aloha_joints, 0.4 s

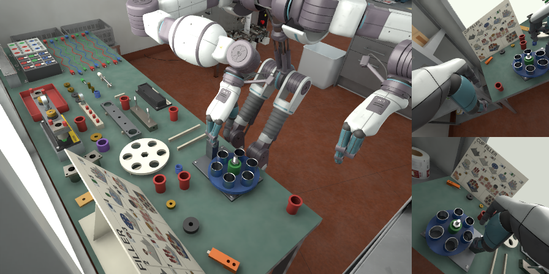R joints 109 2 -92 107 48 -91 93, 568 289 135, 0 1 -100, 98 20 0, 26, tips 21 26 153, 22 90 155, 9 54 86. L joints 120 120 -88 129 82 -61 17, 415 596 227, 0 0 -100, -100 -9 0, 27, tips 21 -25 153, 22 -90 155, 9 -54 93. Torso joints 468. Base. Camera 1019 753 710, -48 -57 -67, -78 62 3
[2.091, 2.087, -1.535, 2.253, 1.431, -1.068, 0.291, 0.22, 0.021, -0.025, 0.153, 0.022, -0.090, 0.155, 0.009, -0.054, 0.093, 1.908, 0.032, -1.612, 1.865, 0.832, -1.589, 1.631, 0.22, 0.021, 0.026, 0.153, 0.022, 0.090, 0.155, 0.009, 0.054, 0.086, 0.468, 0.000, 0.000, 0.000]

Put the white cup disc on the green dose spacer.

[2.091, 2.087, -1.533, 2.255, 1.430, -1.070, 0.293, 0.23, 0.021, -0.025, 0.153, 0.022, -0.090, 0.155, 0.008, -0.055, 0.093, 1.907, 0.036, -1.608, 1.865, 0.835, -1.583, 1.626, 0.22, 0.021, 0.026, 0.153, 0.022, 0.090, 0.154, 0.009, 0.055, 0.092, 0.467, 0.000, 0.000, 0.000]
